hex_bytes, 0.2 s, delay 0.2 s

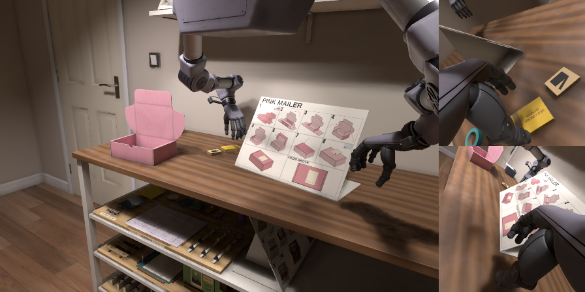R 382 279 699, -9 98 19, -43 -21 88, 58, tips 15 10 124, 24 83 125, 5 83 125, -14 83 122, -36 84 109. L 59 342 1317, 0 100 0, -40 0 91, 71, tips 15 -3 125, 24 -90 126, 5 -90 126, -15 -90 122, -37 -90 109. Base. Camera 1217, 1 29 96, 100 -2 0

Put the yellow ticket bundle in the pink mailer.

8008008008008008006518008008008008008008008008008008008008008008007D17FB918800800800427800800800800800800800800800800800800800800800800800800
